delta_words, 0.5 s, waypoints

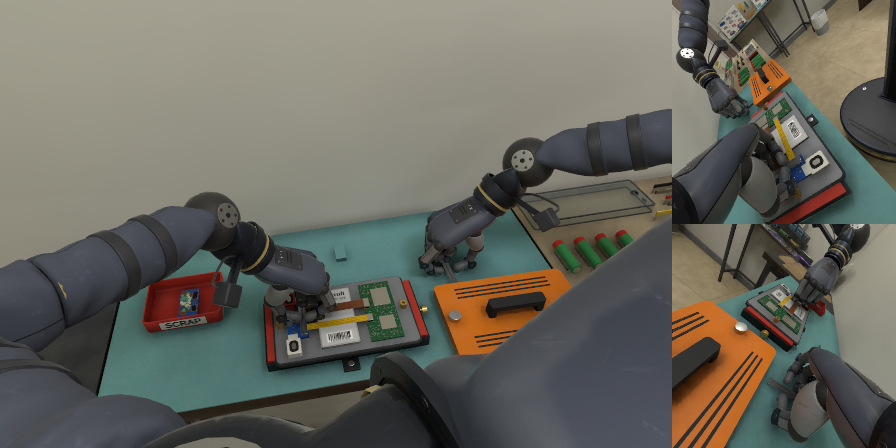R 147 612 576, -6 100 -1, -98 -6 -20, 7, tips 18 31 106, 18 63 108, 7 43 74, -10 40 66, -21 39 59. L -85 583 465, -5 100 1, -99 -5 -14, 0, tips 18 -36 107, 19 -54 108, 7 -44 69, -10 -41 61, -22 -40 55. Base. Camera 608, -4 65 76, 100 6 0

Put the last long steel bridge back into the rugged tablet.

R down 1 tipaway 0 close 6t499504500i501491500m500500499r500500500l500500500 L left 3 down 1 open 7t500504500i499491500m500500503r500501504l500500503 B500500500
